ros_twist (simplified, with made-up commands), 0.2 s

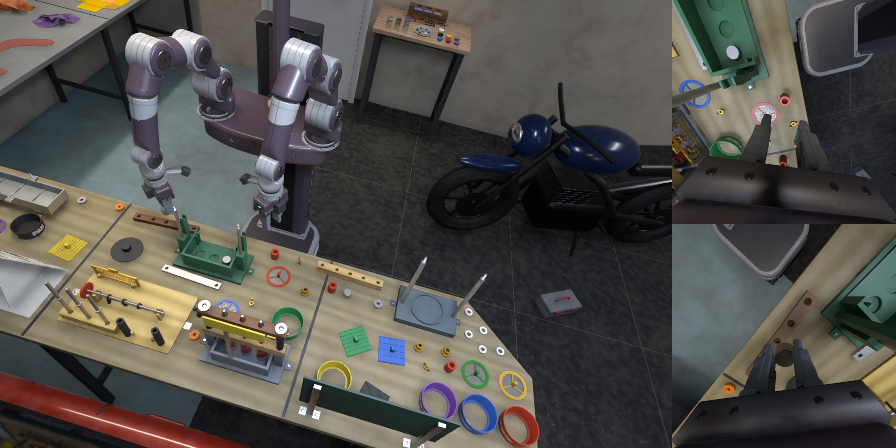R 382 -238 108, -5 4 -100, 62 79 0, 27. L 382 123 189, 0 2 -100, -91 41 1, 36. Base. Camera 1108 394 1132, -64 -7 -77, -26 96 13

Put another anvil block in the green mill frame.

right_twist: {linear: {x: -0.013, y: 0.232, z: 0.028}, angular: {x: -0.01, y: -0.02, z: -0.46}}
right_gripper: {position: 0.000}
left_twist: {linear: {x: 0.000, y: 0.000, z: 0.000}, angular: {x: 0.00, y: 0.00, z: 0.00}}
left_gripper: {position: 0.036}
cmd_vel: {linear: {x: 0.000, y: 0.000}, angular: {z: 0.00}}
